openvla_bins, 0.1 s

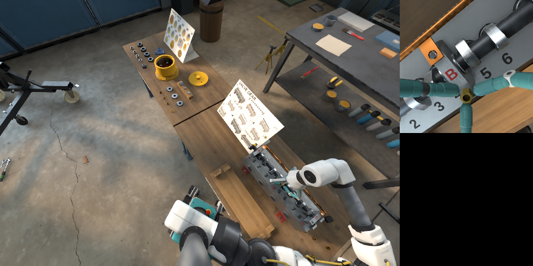R 423 274 795, 0 44 90, -58 73 -36, 20, tips 0 -16 167, 15 8 167, -14 8 168. Base. Camera 1007, -1 -45 -90

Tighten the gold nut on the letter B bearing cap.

128 128 128 128 109 88 29 128 128 128 128 128 128 128 128 128 128 128 128
